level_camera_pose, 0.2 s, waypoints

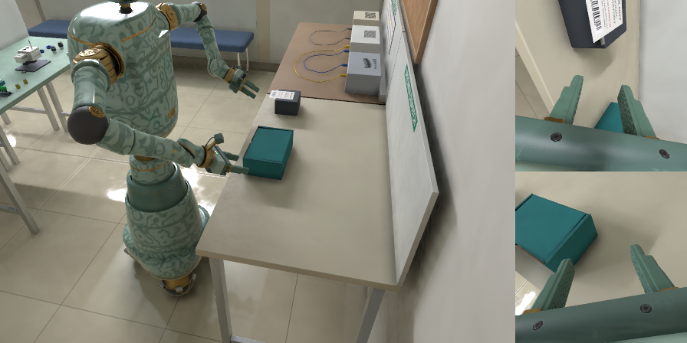R -72 761 974, 76 52 39, 45 1 -89, 68. L -27 807 1573, 83 48 -30, 32 -84 -45, 43. Base. Camera 919, -1 63 78, 100 2 0
R482690494576552539545501411068 L493702643583548470532416455043 B500500500

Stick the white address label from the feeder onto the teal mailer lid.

R482690492577552536542500409068 L496702656584547475541413474043
